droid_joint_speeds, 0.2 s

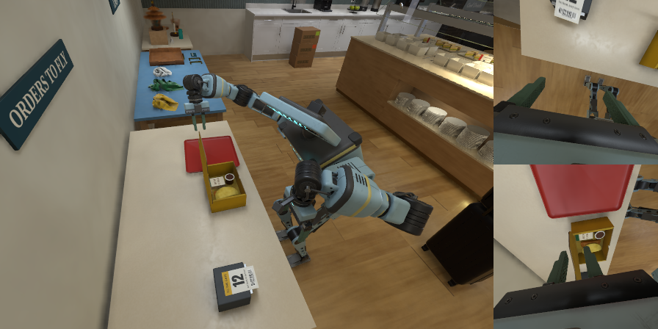R joints 147 29 -87 52 -60 104 -62, 619 -220 260, -1 39 -92, -100 -6 -1, 30. L joints 20 124 38 100 127 -103 30, 414 394 263, 0 0 -100, 0 -100 0, 110. Torso joints 320. Base. Camera 712 734 893, -25 -69 -68, -95 30 5

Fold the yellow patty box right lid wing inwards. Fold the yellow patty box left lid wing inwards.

[-0.03, -0.16, -0.02, -0.34, -0.02, -0.01, 0.11, 0.73, 0.00, 0.00, 0.00, 0.00, 0.00, 0.00, 0.00, 0.00, 0.000, 0.000, 0.000, 0.00]
